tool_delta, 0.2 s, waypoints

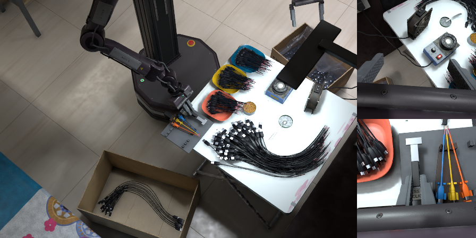R -66 1751 907, 41 85 -33, -62 -1 -79, 12. L 451 1512 1199, 14 72 -68, -98 0 -20, 110. Base. Camera 1794, -6 89 44, 100 7 0

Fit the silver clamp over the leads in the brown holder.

R496563482501502500488 L501500499 B500501500
